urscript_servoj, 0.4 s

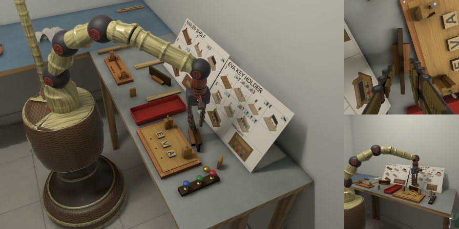R joints 47 28 22 56 0 73 -120, 523 -524 102, 0 1 -100, -96 29 0, 30. Torso joints 99. Base. Camera 14 -1397 1073, 30 67 -68, 91 -42 0
servoj([0.8193, 0.4926, 0.3909, 0.9854, 0.0047, 1.2705, -2.0999])
rq_move(196)
set_torso([0.099])
set_base([0.000, 0.000, 0.0000])

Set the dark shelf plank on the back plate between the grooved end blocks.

servoj([0.8195, 0.4953, 0.4007, 0.9920, 0.0038, 1.2496, -2.1055])
set_base([0.000, 0.000, -0.0001])
